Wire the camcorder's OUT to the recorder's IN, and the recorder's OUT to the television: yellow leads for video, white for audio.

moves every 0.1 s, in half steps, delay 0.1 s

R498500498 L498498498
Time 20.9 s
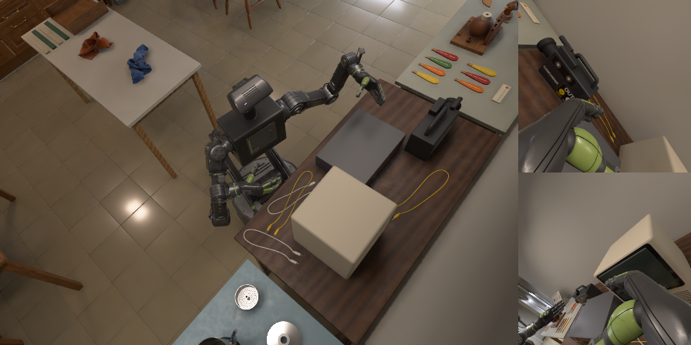C560 R467801419565509576576497435096t515488623i521606624m504606625r487607622l472604602e401873400 L585803505482509402405471514096t515512623i521394624m504394625r487393622l472396602e547864567

R498496498 L498496498
R498490498e500490500 L498488498e500490500
R498480498e500480502 L498478498e500480500
R498470498e500472502 L498470498e498470500
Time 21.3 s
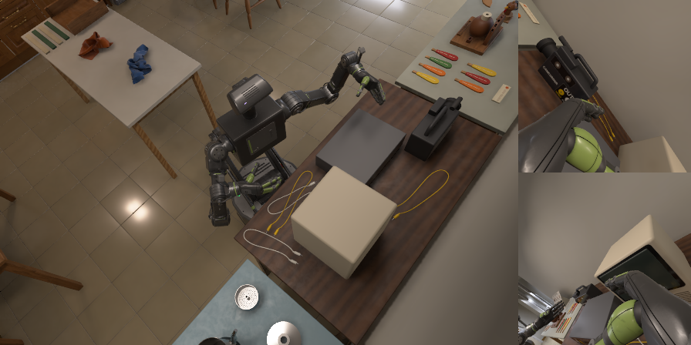C560 R467798419565509576576497435096t515488623i521606624m504606625r487607622l472604602e401871400 L585801505482509402405471514096t515512623i521394624m504394625r487393622l472396602e548861567

R498462498e500464500 L498462498e500464500
R498454498e501456496 L500452498e504456501
R498450498e501452494 L500448498e506452501
R500454498e501454496 L498452498e504454501
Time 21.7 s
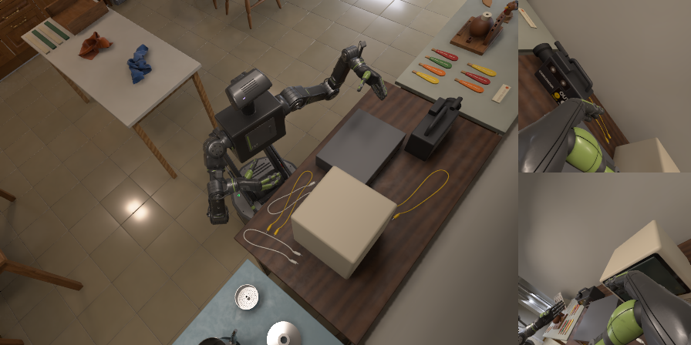C560 R467789418565509576576497435096t515488623i521606624m504606625r487607622l472604602e401861399 L585791505482509402405471514096t515512623i521394624m504394625r487393622l472396602e548852568

R500460498e500460500 L498458500e500460500
R498460498e500462500 L498460500e500462500
R498462500e500464502 L498462498e498462500
R498460500e500462502 L498458498e500460500
